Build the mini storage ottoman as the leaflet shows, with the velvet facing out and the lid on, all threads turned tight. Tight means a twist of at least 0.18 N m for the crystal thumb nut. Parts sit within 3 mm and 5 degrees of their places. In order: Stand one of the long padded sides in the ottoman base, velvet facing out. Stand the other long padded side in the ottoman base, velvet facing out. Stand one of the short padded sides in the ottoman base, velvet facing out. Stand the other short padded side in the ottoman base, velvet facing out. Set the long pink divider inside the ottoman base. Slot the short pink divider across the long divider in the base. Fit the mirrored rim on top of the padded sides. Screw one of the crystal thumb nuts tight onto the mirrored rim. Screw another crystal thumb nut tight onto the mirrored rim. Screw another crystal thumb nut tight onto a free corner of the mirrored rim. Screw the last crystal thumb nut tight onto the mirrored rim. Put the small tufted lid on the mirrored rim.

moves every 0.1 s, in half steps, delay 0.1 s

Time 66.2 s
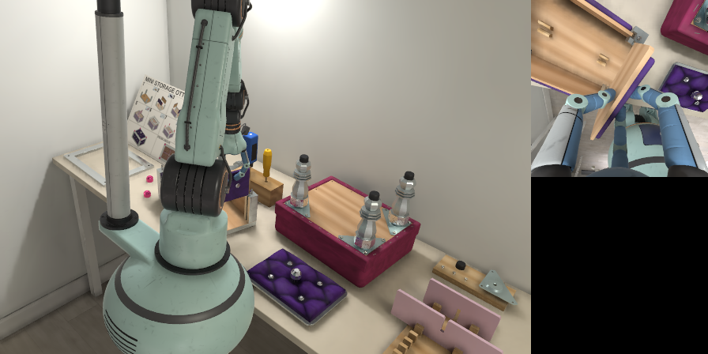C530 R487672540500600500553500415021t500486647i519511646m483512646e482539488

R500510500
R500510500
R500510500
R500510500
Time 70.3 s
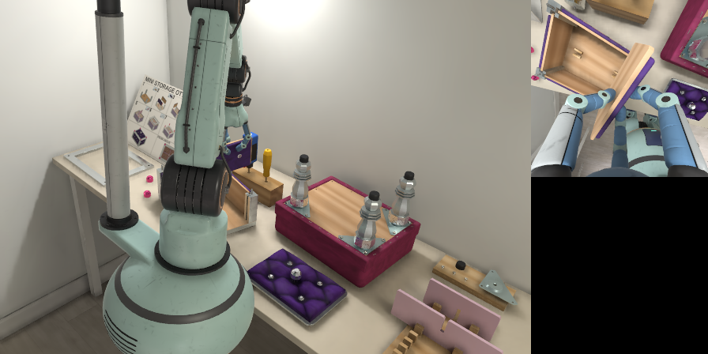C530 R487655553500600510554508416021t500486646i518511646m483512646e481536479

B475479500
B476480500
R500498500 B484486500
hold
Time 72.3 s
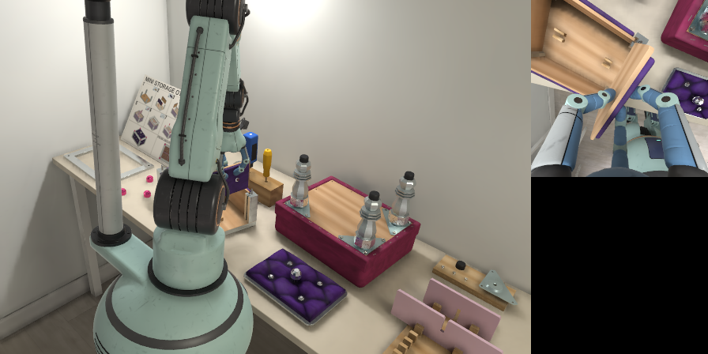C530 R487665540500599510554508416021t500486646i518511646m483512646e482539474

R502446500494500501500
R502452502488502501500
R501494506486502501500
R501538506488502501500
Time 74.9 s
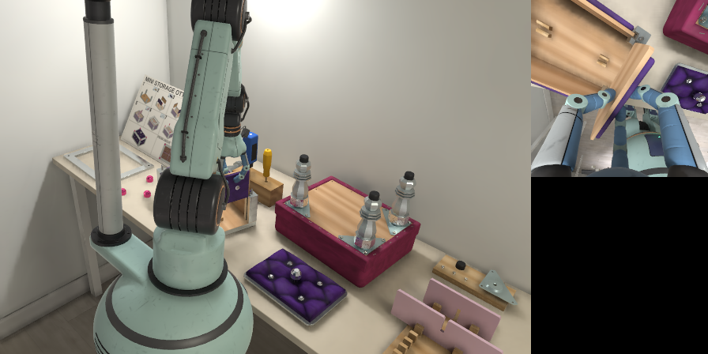C530 R487674540500600500553500415021t500486646i518511646m483512646e483545484

R500512498
R500510500
R500508500
hold
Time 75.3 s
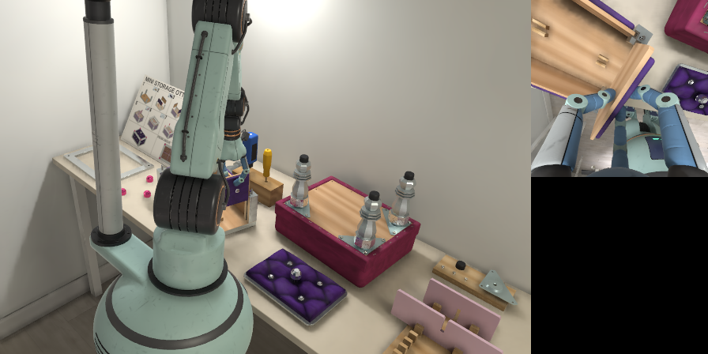C530 R487677540500600500553500415021t500486646i518511646m483512646e483546486

R500500500
hold
hold
R500522500500500502500
R500544500
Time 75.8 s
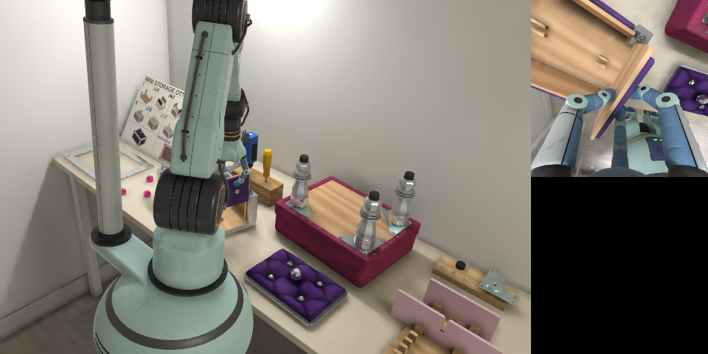C530 R487679540499600500553500415021t500486646i518511646m483512646e483547487

R500558500
R500562500
R500560500
R498554500
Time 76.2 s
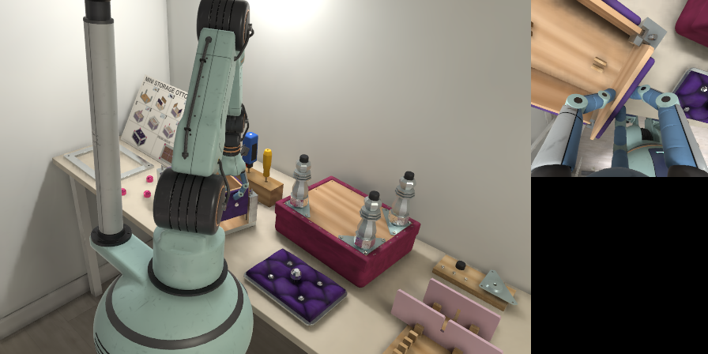C530 R487692540499600499552500415021t500486646i518511646m483512646e484554496

R498540502
R500526502
R500512502
hold
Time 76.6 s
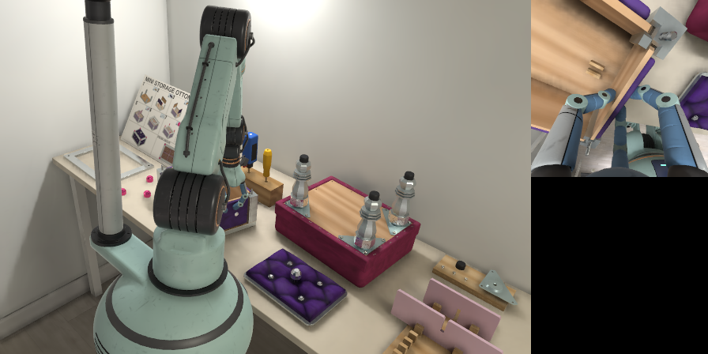C530 R487698540499600500552500415021t500486646i518511646m483512646e485558500

Rt500503501i500499501m498498501
Rt500505501m497497501
R498498500t500507501i500498502m496495501
R500484500t500510498i499495501m496492500
R500466500t500511495i499493500m496490499
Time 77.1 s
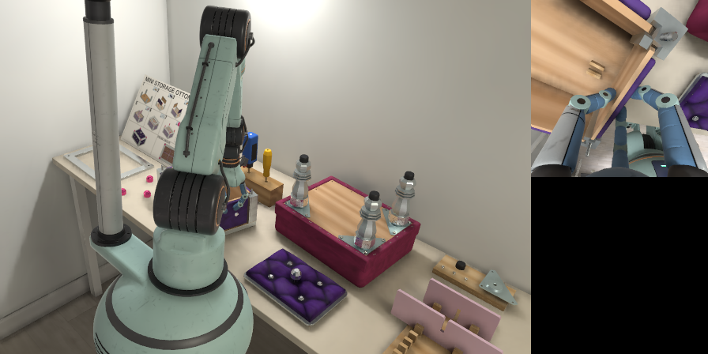C530 R487698540499600500553500415023t500486650i519513648m481513648e484557499

R500452500t500513491i499491497m498488497
R500448500
R500450500
R500450500t500503498i500499499m502498499
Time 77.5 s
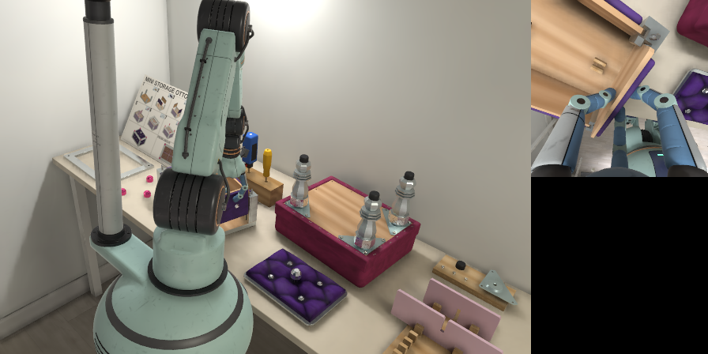C530 R487688540499600500553501415023t500486648i518511647m480512647e484551492

R500448500t500506497i501498499m504497499
R500448500t500509496m505496499
R500450500t500512494i500496498m506494498
R500452500t500514493i500494499m506492498
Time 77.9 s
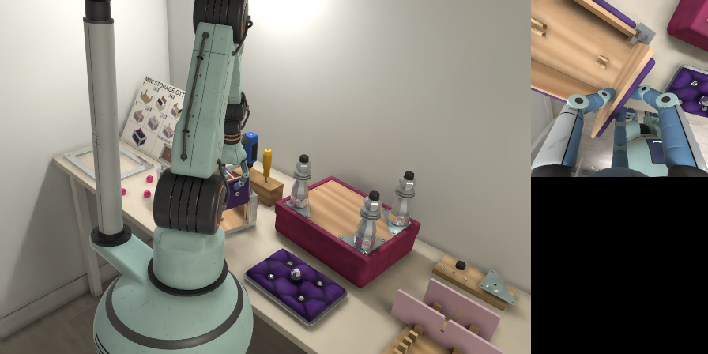C530 R487676540499600500553501415023t500486648i519512647m482513647e483545484

R500456502t500516492i499493499m505490497
R500464500
R500480500
hold
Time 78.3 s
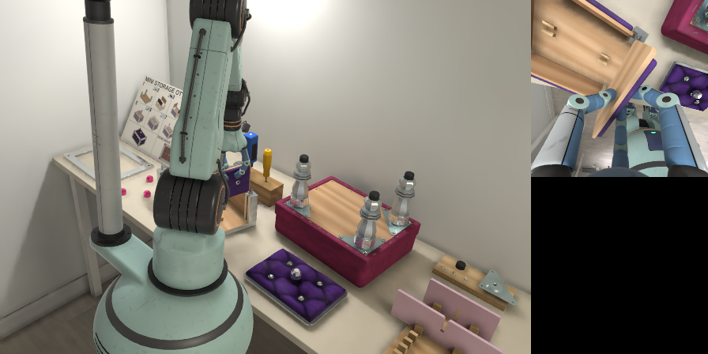C530 R487668540499600500552501415022t500487647i519512647m483513647e482542479

R500500500
hold
R500498500
R500496500
R500492500
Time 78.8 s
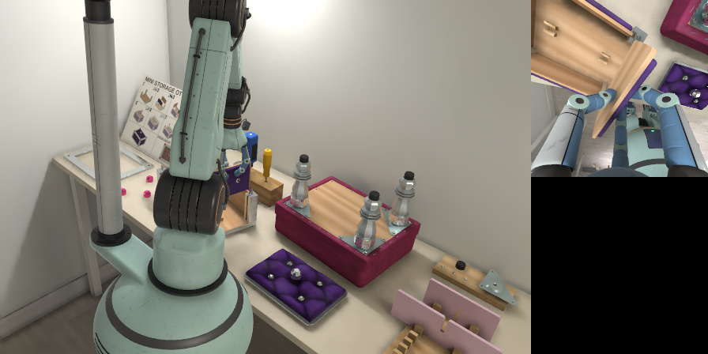C530 R487667540499600500553500415022t500487647i519512647m483513647e482542479

hold
hold
hold
R500502502496500500500
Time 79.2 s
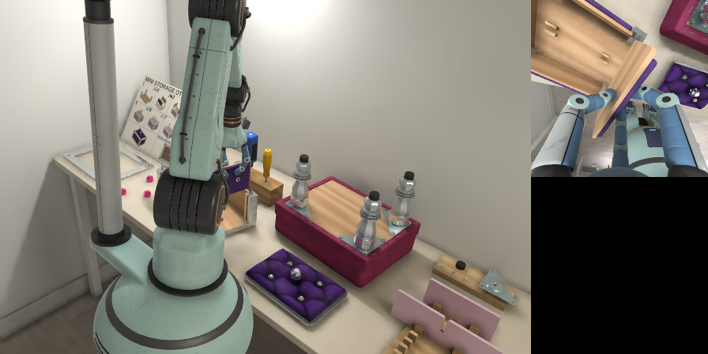C530 R487666540499600500553500415022t500487647i519512647m483513647e482541479

R502504504490502501500
R502508504488502501500
R500510504
R500512500
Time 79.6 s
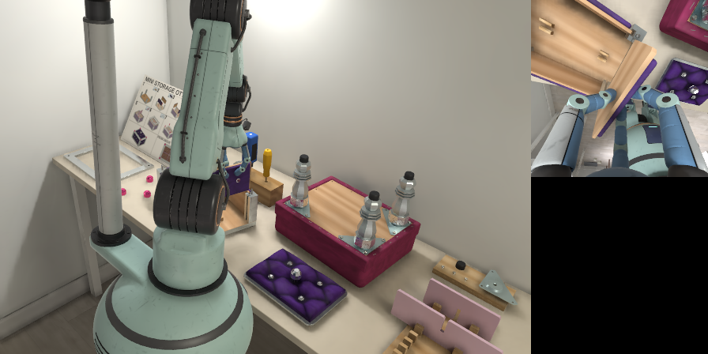C530 R487668540498600493552495415022t500487647i519512647m483513647e482544483

R500510500
R500510500
R500512500
R500512500
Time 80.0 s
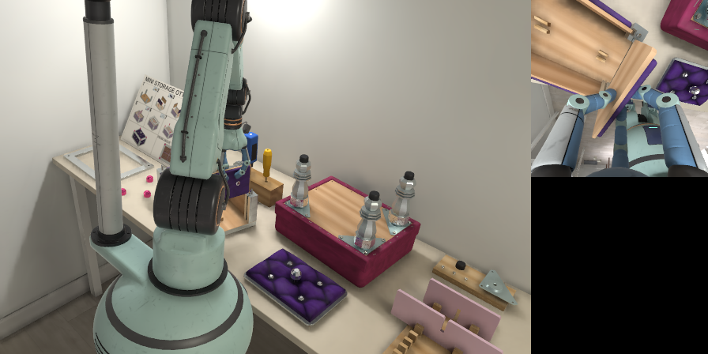C530 R487670540498600493552495415022t500487647i519512647m483513647e483545484

R500510500
R500510500
R500510500
R500510500
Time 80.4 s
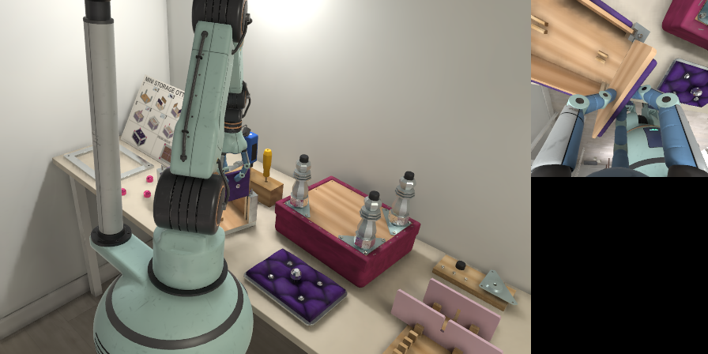C530 R487673540498600493552495415022t500487647i519512647m483513647e483546486

R500512500
R500512498
R500510498
R500510500
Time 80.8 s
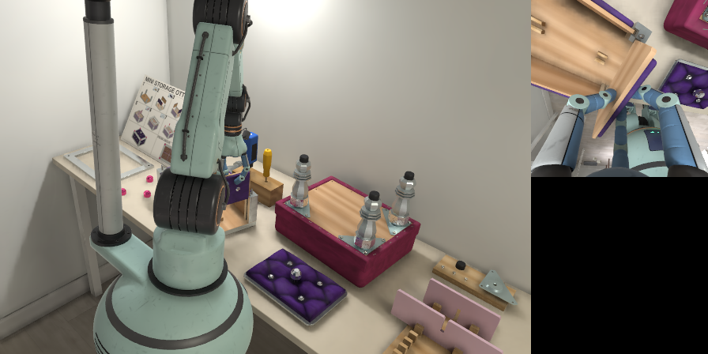C530 R487675540498600493552495415022t500487647i519512647m483513647e483547487

R500510500
hold
hold
R500520500
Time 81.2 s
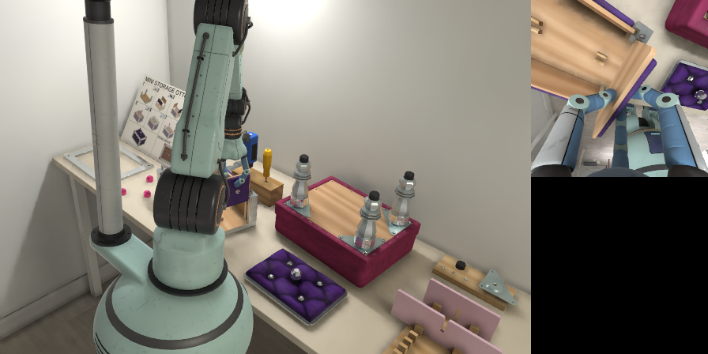C530 R487677540499600493552495415022t500487647i519512647m483513647e483548488

R498544500
R498560500
R500562500
R500560500500500500500
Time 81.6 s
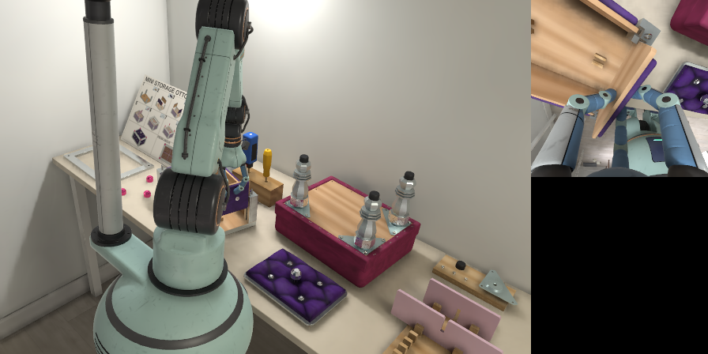C530 R487687540499600493552495415022t500487647i519512647m483513647e484554496

R500554500
R500540500
R500526500
R500512500
